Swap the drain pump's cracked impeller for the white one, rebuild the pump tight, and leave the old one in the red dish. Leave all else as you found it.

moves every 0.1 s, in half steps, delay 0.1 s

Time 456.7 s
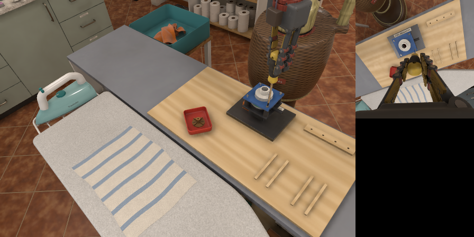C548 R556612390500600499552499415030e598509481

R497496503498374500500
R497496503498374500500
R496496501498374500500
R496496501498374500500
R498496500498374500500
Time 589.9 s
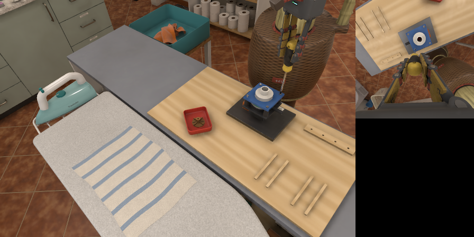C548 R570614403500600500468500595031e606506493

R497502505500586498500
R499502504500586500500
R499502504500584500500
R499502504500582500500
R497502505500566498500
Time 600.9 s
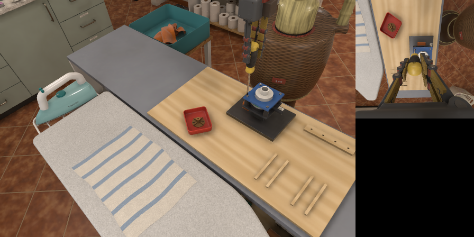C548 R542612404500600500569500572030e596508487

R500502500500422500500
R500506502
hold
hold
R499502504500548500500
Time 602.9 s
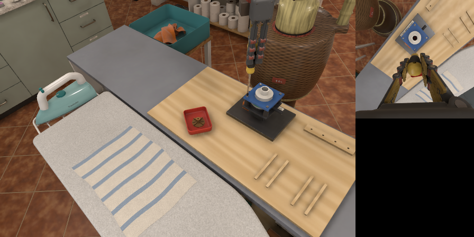C548 R543613404500600499492499400030e597508488

R500502500502628500500
R500502502502628500500
R499502502500628500500
R499502502500628500500
R499502502502628500500
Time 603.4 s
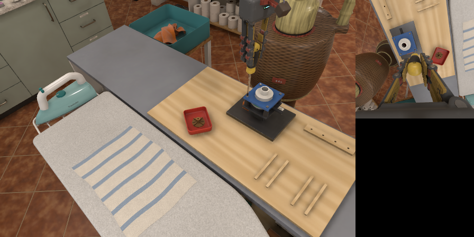C548 R543613403500600499408500461030e597508487

R499500502502620500500
R499496502502580500500
R501492504500528500500
R501490506500460500500
R503492505500408500500
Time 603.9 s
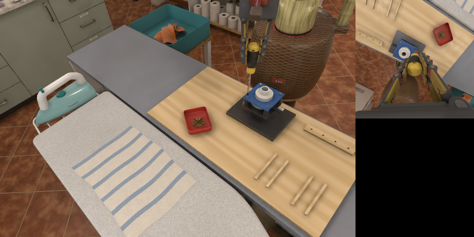C548 R543613403500600500403500524030e596508487

R503496505500380500500
R501498504500374500500
R501496506498374500500
R499496506498376499500
R499496506500376500500
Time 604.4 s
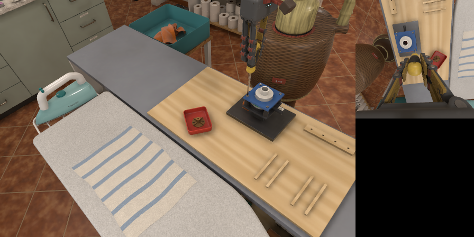C548 R543612403500600500422500437030e597508487

R499496506500374500500
R499496504500374500500
R497496505500374500500
R497496505498374500500
R497496505498374500500
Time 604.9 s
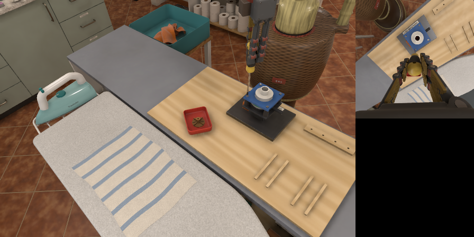C548 R543612404500600500530500405030e597508488

R497496505500374500500
R497496503500374500500
R496498501500374500500
R498498499498374500500
R498496500498374500500
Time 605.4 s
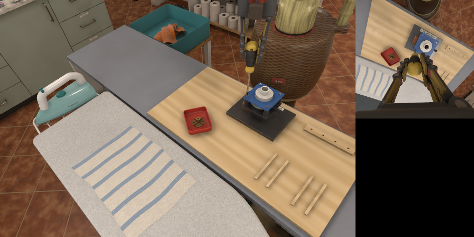C548 R542612405500600500596500472030e596508488

R498496500498374500500
R498496500500374500500
R500498498500374500500
R501498498498374500500
R502498500498382500500
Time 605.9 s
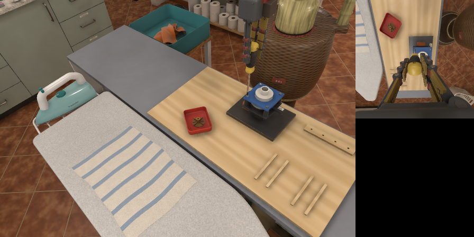C548 R542612404500600500561500579030e596508487

R500500502498422500500
R500506502
R500506502500494500500
hold
hold
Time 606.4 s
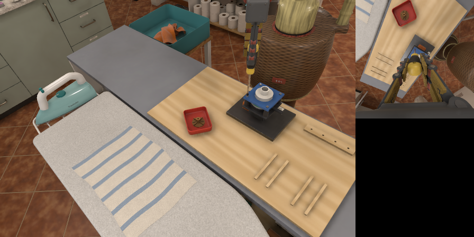C548 R542613403500600500519500598031e596508486

R499502504500548500500
R499502506500598500500
R499502506500626500500
R499502506502628500500
R501502506502628500500
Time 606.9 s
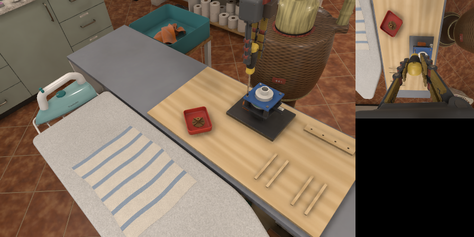C548 R542613404500600499573500568030e596508487

R502502508500628500500
R502502508500628500500
R502502508500628500500
R503502505502628500500
R503502503502628500500
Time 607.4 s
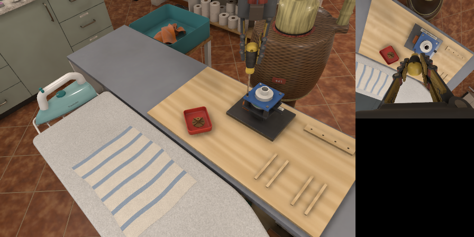C548 R542613404500600499594500466030e596508487

R503502503502628500500
R503502503502628500500
R503502503502628500500
R503502503502628500500
R502502501502628500500
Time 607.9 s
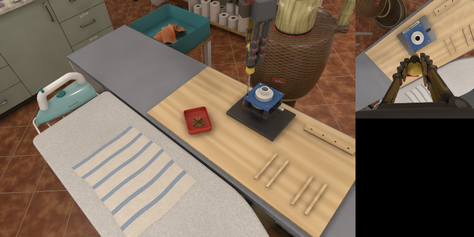C548 R543613404500600500514499401030e596508487

R502502501502630500500
R502502501502630500500
R500502502500628500500
R500502502500628500500
R500502502502628500500
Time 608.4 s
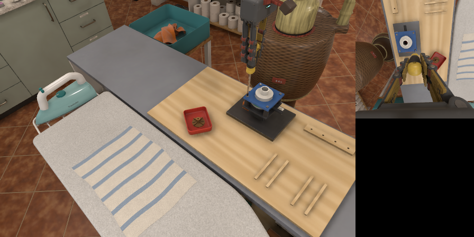C548 R543613403500600499418499442030e597508487

R498502500502628500500
R498500500502620500500
R499496502500580500500
R501492504500528500500
R501490506500460500500
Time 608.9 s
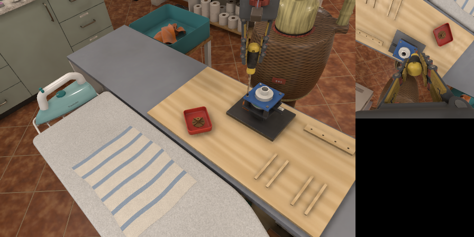C548 R543613403500600500404500527030e596508486

R501492506500408500500
R501496506500380500500
R503498505500376498500
R501496506500374498500
R499496506498374500500
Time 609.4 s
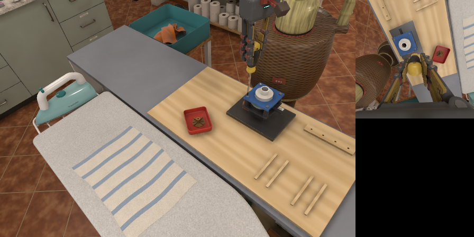C548 R543613403500600500416500446030e597508487

R499496506498374500500
R499496506498374500500
R499496506500374500500
R497496505500374500500
R497496505500374500500
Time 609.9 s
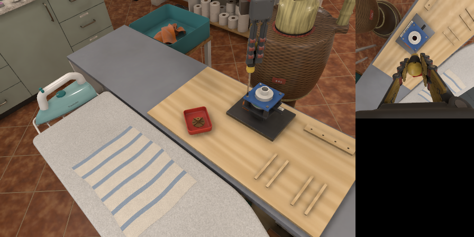C548 R543612404500600500509500400030e597508488

R497496503500374500500
R497498503498374500500
R497498503498374500500
R499496502498374500500
R498496500500374500500
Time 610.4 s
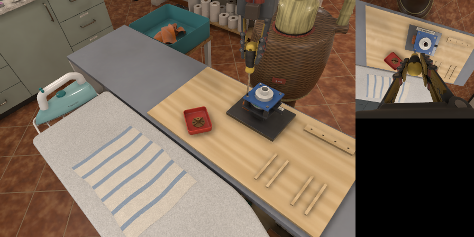C548 R542613405500600500592500462030e597508488

R498496500500374500500
R498498499500374500500
R498496499498374500500
R500496500498374500500
R500496500498374500500
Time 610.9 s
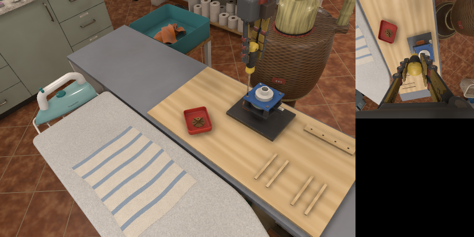C548 R542613404500600500583500556030e596508487

R502498500498382500500
R500502500498422500500
R500506502
R500504502
hold
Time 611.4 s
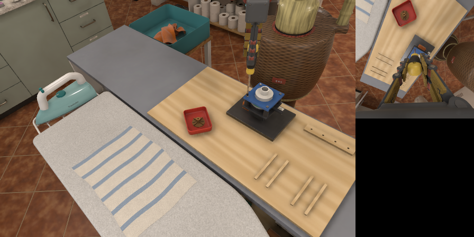C548 R542613403500600499520501598031e596508487

hold
R499502504500548500500
R499502506500596500500
R500502508500626500500
R499502506502628500500
